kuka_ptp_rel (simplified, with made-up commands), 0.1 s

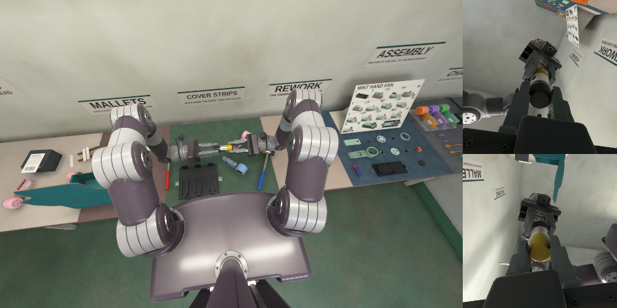R joints 15 54 34 91 -105 -90 162, 378 -52 264, 0 100 -1, -95 -1 -32, 28. L joints 9 52 39 89 -100 -90 -172, 378 17 263, 0 -100 1, 99 -1 -13, 28. Torso joints 850. Base. Camera 7 -8 907, 47 -6 -88, -12 -99 0

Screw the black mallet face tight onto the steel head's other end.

R: PTP_REL {A1 0.02, A2 -0.24, A3 0.06, A4 0.24, A5 0.06, A6 0.22, A7 0.00}
R: GRIP(0.0)
L: GRIP(0.3)
